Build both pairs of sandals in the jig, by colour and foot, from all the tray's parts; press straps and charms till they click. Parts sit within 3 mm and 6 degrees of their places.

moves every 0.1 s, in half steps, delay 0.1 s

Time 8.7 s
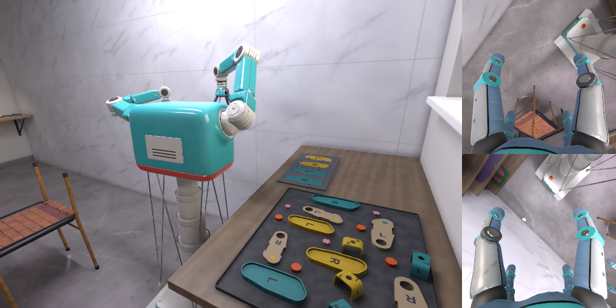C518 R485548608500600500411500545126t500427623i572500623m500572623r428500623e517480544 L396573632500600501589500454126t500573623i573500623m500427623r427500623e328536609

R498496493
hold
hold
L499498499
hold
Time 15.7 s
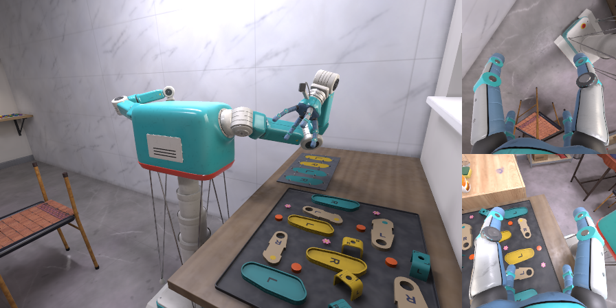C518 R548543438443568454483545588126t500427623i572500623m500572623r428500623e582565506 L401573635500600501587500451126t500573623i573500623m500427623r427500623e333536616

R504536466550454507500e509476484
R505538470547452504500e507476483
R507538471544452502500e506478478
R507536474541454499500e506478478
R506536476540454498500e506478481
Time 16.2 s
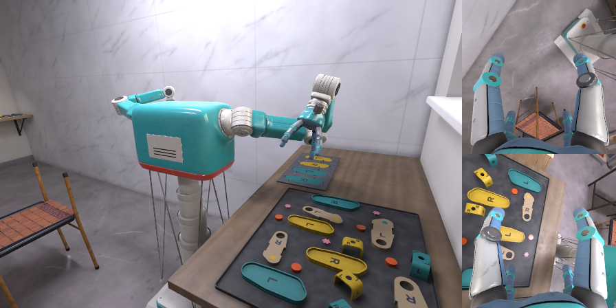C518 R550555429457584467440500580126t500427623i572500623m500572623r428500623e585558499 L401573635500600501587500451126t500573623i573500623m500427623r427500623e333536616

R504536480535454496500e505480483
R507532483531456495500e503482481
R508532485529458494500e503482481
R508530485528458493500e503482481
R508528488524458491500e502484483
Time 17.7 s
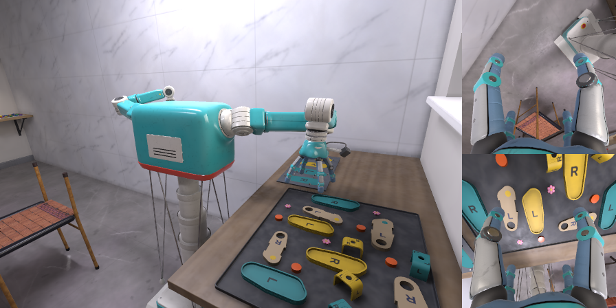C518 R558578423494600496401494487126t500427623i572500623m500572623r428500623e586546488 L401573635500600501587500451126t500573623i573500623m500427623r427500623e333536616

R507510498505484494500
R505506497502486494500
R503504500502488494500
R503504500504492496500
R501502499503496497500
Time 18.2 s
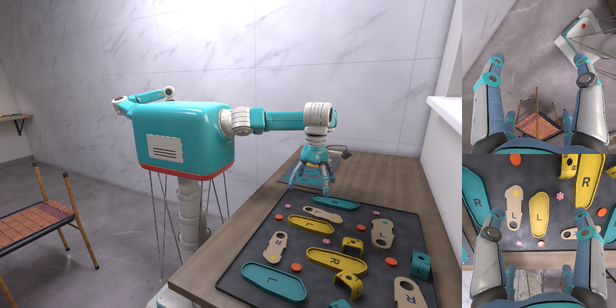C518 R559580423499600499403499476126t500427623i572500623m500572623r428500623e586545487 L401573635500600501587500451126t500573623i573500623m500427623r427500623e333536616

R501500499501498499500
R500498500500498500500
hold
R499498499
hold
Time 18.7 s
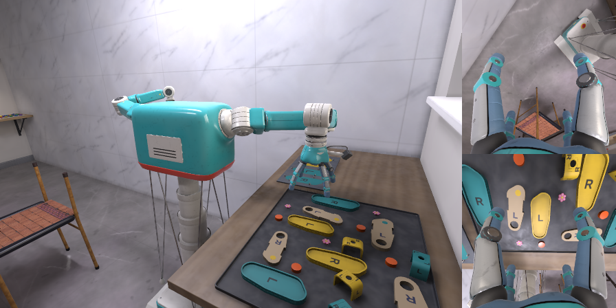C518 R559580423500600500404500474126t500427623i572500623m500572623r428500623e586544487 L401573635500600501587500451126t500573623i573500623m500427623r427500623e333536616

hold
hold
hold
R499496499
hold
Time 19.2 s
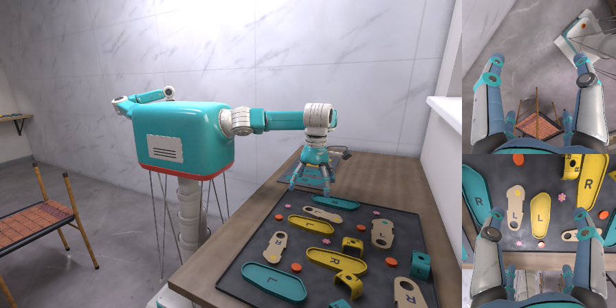C518 R559580423500600500404500474126t500427623i572500623m500572623r428500623e586544487 L401573635500600501587500451126t500573623i573500623m500427623r427500623e333536616

hold
hold
hold
Re500492503
hold
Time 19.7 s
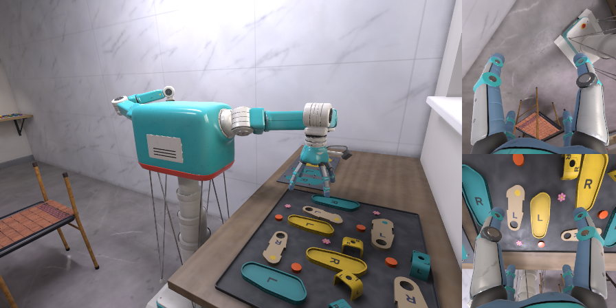C518 R559580423500600500404500474126t500427623i572500623m500572623r428500623e586544487 L401573635500600501587500451126t500573623i573500623m500427623r427500623e333536616

R500500500e500480506
Re500480506
hold
hold
Re500492503
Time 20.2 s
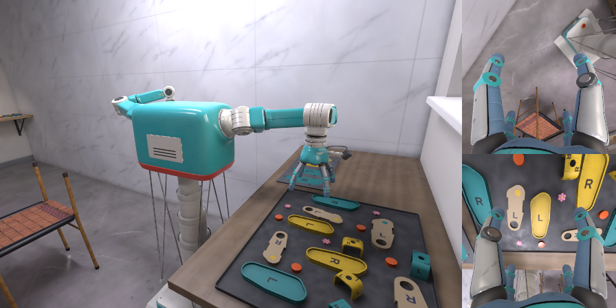C518 R559580423500600500404500474126t500427623i572500623m500572623r428500623e587540488 L401573635500600501587500451126t500573623i573500623m500427623r427500623e333536616

hold
R499498499
hold
hold
hold
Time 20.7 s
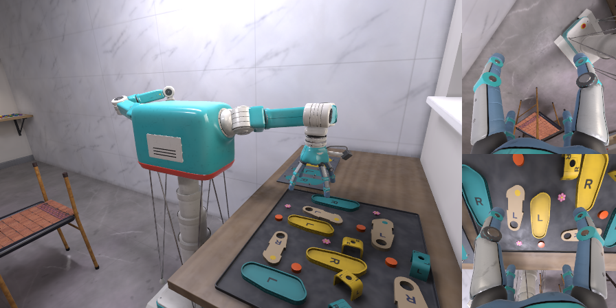C518 R559580423500600500404500474126t500427623i572500623m500572623r428500623e586539488 L401573635500600501587500451126t500573623i573500623m500427623r427500623e333536616

R503498497500502500500
R511498488500504500500
R516498485500504500500e498484496
R513498488e499480499
Re500494500
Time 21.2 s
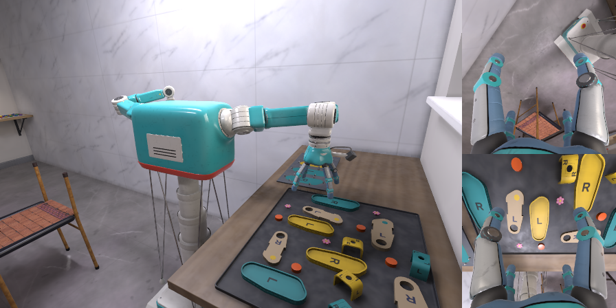C518 R562580421500600500403500476126t500427623i572500623m500572623r428500623e586538487 L401573635500600501587500451126t500573623i573500623m500427623r427500623e333535616

hold
R499498499
hold
hold
R500514500t500505500i495500500m500495500r505500500
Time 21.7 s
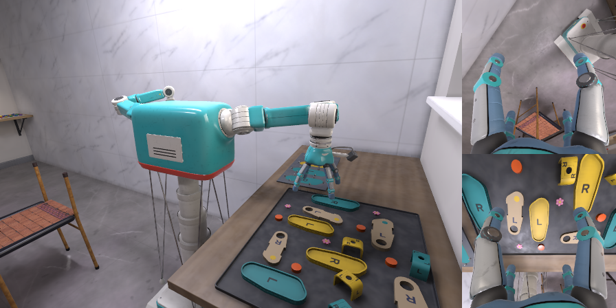C518 R562580420500600500403500476126t500427623i572500623m500572623r428500623e586537487 L401573635500600501587500451126t500573623i573500623m500427623r427500623e333536616

R500534500500502500500t500512500i488500500m500488500r512500500
R500564500t500512500
R500586500t500510499i490500499m500490499r510500499
R500586500t500506500i497500500m500497500r503500500
R499572499t500505500i496500500m500496500r504500500
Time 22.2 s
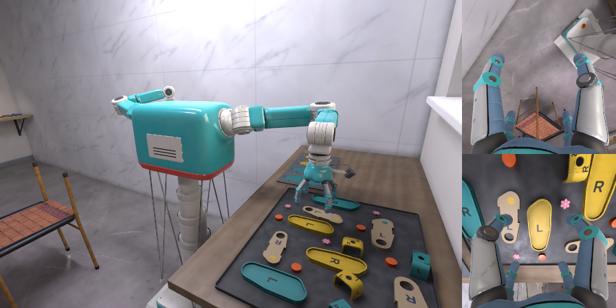C518 R562596420500600500403500477104t500441623i559500623m500559623r441500623e586539488 L401573635500600501587500451126t500573623i573500623m500427623r427500623e333536616

R499544499t500498501i493500501m500493501r507500501
R500518500t500511502i473500499m500473499r527500499
Rt500501500i499500500m500499500r501500500
Rt500511499i487500499m500487499r513500499
R500498497t500496498i512500499m500512499r488500499
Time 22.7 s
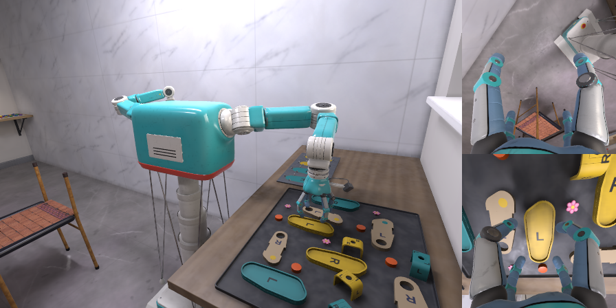C518 R562604420500600500403500477085t500448624i547500624m500547624r453500624e586540487 L401573635500600501587500451126t500573623i573500623m500427623r427500623e333536616

hold
hold
hold
hold
hold
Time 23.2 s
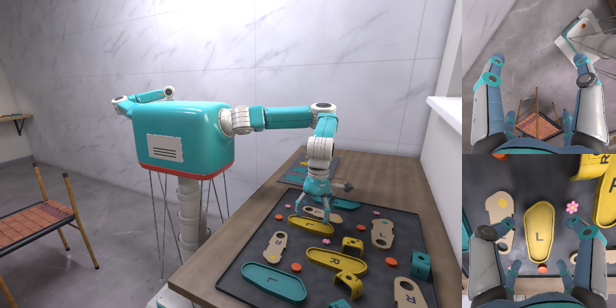C518 R562604420500600500403500477096t500445623i555500623m500555623r445500623e586540487 L401573635500600501587500451126t500573623i573500623m500427623r427500623e333536616

R500514500
R500530500
R501542499
R501544499e500516494
R500534500
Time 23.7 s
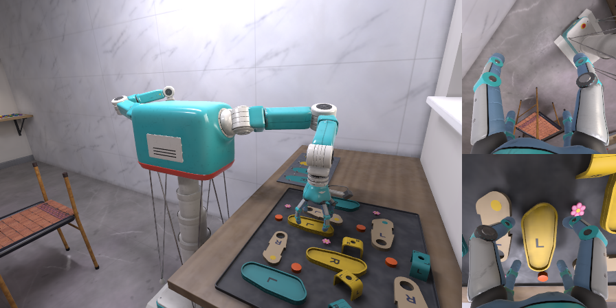C518 R562613420500600500403500477097t500445623i555500623m500555623r445500623e586542486 L401573635500600501587500451126t500573623i573500623m500427623r427500623e333536616

R500522500
R500510500
hold
hold
hold
Rt500512500i491500500m500491500r509500500
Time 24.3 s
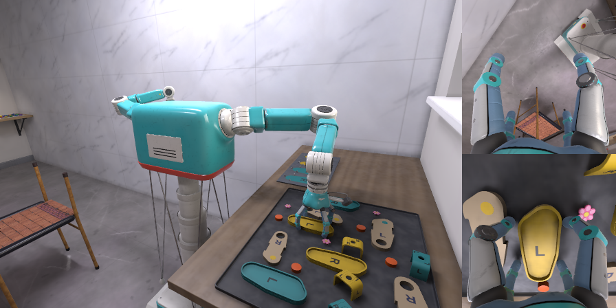C518 R562616420500600500403500477097t500445623i555500623m500555623r445500623e586543485 L401573635500600501587500451126t500573623i573500623m500427623r427500623e333536616

Rt500515500i487500500m500487500r513500500
Ri487500500m500487500r513500500
Rt500496500i499500500m500499500r503500500
Rt500501500i492500500m500493500r504500500
Rt500507500i485500499m500486499r511500499
Rt500512499i481500498m500482498r516500498
Ri483500498
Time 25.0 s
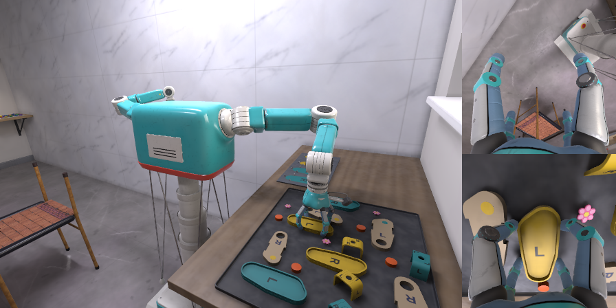C518 R562616420500600500403500477081t500452623i547500623m500547623r454500623e586543485 L401573635500600501587500451126t500573623i573500623m500427623r427500623e333536616

Ri484499498m500484498r516499498
Ri484499498r515499498
Ri484499498r515499498
Ri484499498r515499498
Ri484499498r515499498
R501486501i484498498r515498498
R502466504i484498498r515498498
R510446516i484498498r515498498
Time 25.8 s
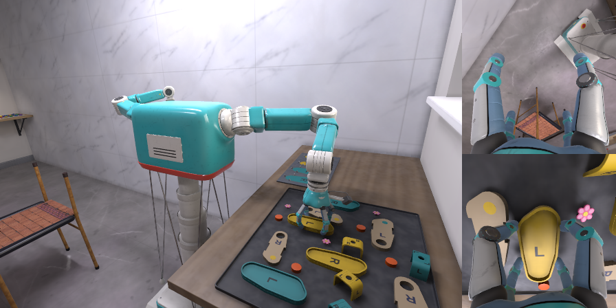C518 R562613421500600500403500477081t500452623i547500623m500547623r454500623e586542487 L401573635500600501587500451126t500573623i573500623m500427623r427500623e333536616

R522434538i484498498r515498498
R540446567i484498498r515498498
R554470593i484498498r515498498
R561490610i484497498r515497498
R564496618i484497498r515497498
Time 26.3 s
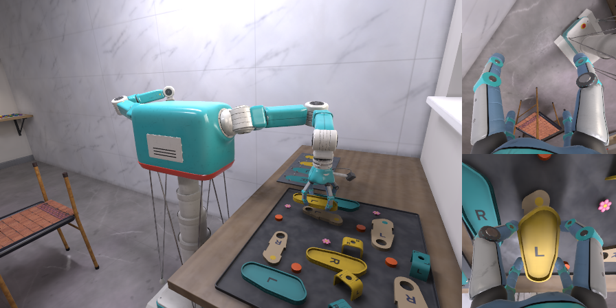C518 R572602437500600500403500477081t500452623i547500623m500547623r454500623e585541504 L401573635500600501587500451126t500573623i573500623m500427623r427500623e333536616

R564498621i484497498r515497498
R563498619i484497498r515497498
R561498618i484497498r515497498
R558498621i484496498r515496498
R557498625i484496498r515496498
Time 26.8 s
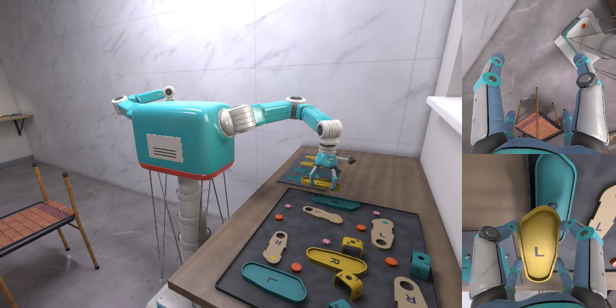C518 R589602474500600500403500477081t500452623i547500623m500547623r454500623e568538542 L401573635500600501587501451126t500573623i573500623m500427623r427500623e333536616

R556498624500502500500i484496498r515496498
R553500621i484496498r515496498
R552498623i484496498r515496498
R549498626i484496498m500485498r515496498
R546498626i484496498r515496498
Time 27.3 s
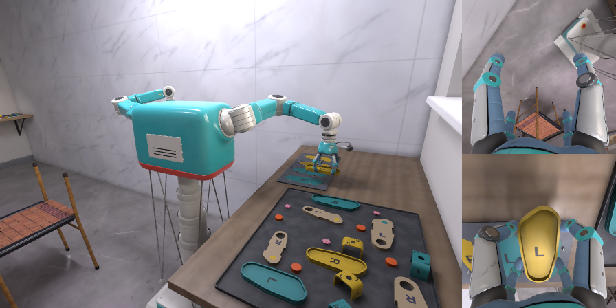C518 R603602509500600499403500477081t500452623i547500623m500547623r454500623e551537557 L401573635500600501587500451126t500573623i573500623m500427623r427500623e333536616

R545498628t500511499i484496498r515496498
R543496626501502499500i484496498r515496498
R542496628i484496498r515496498
R539498628i484496498r515496498
R536502628i484495498r515496498
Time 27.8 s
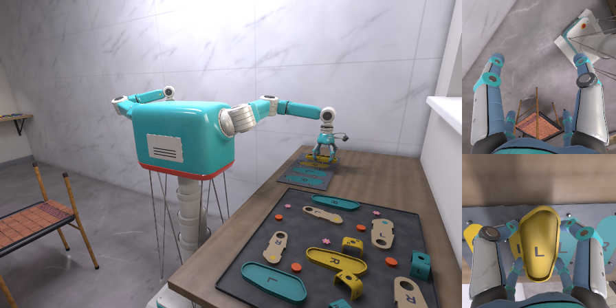C518 R613602544500600500403500478081t500452623i547500623m500547623r454500623e544539561 L401573635500600501587500451126t500573623i573500623m500427623r427500623e333536616

R532510624500502500500i484495498r515495498
R527520609i484495498m500486499r515495498
R521530585i484495498r515495498
R512530556i484495498r515495498
R505520528i484495498r515495498
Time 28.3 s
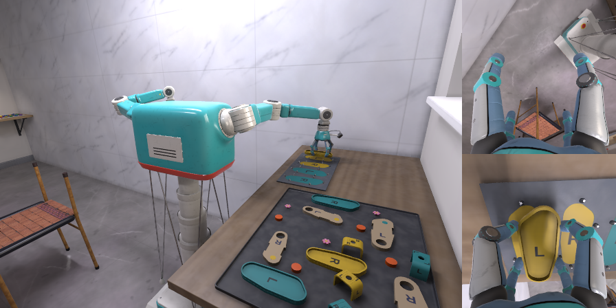C518 R619609571500600499402500479081t500452623i547500623m500547623r454500623e548545559 L401573635500600501587500451126t500573623i573500623m500427623r427500623e333536616

R502508510i484495498r515495498
Ri484495498r515495498
Ri484495498r515495498
Ri484495498r515495498
Ri484495498r515495498
Ri484495498r515495498
Ri484495498m500487499r515495498
Ri484494498r515494498
Ri484494498r515494498
